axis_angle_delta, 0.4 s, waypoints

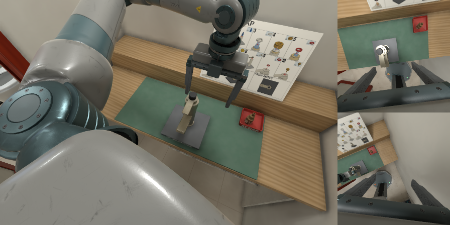R 463 -182 776, 4 -13 -99, -22 -97 12, 128. L 436 193 321, 0 0 -100, 34 -94 0, 128. Base. Head 44 56. Camera 106 51 719, 40 39 -83, 70 -72 0

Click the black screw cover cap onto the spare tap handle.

done
